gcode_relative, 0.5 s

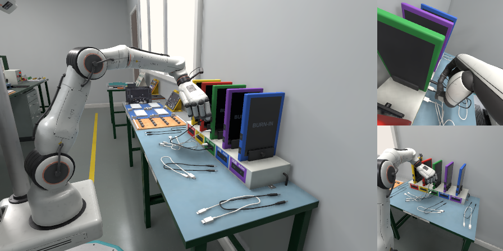R 677 42 172, 30 -3 -95, -13 -99 -1, 0, tips 23 56 155, 27 75 158, 10 64 89, -14 61 80, -31 59 72. Base. Camera 150 -748 452, 47 83 -30, 88 -48 2

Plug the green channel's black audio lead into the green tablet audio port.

G91 G1 X-9.2 Y1.4 Z1.6
M100 (thumb) -1.3 -13.7 3.6
M100 (index) -2.4 14.9 4.1
M100 (middle) 0.1 -0.6 4.0
M100 (ring) 0.1 -0.1 3.2
M100 (little) -0.7 -0.1 2.2
M100 (base) 0.6 0.0 0.0
